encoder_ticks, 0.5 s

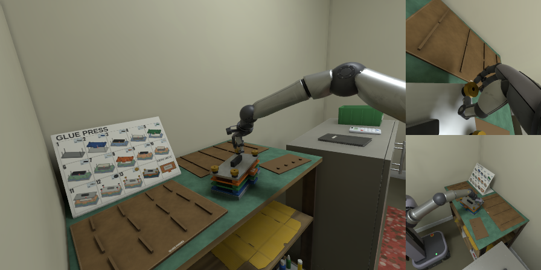R joints 125 12 27 66 -69 -46 68, 671 -150 89, 0 0 -100, 90 -44 0, 21, tips 14 16 90, 14 62 91, 6 38 59, -9 35 52. Torso joints 628. Base. Camera 155 427 366, 77 -59 -24, -62 -78 -10
3467,2183,2360,2797,1264,1519,2826,21,14,16,90,14,62,91,6,38,59,-9,35,52,628,0,0,2048

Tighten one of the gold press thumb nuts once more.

3509,2189,2404,2841,1280,1534,2731,20,14,17,90,14,62,91,6,36,62,-9,34,54,628,0,0,2048
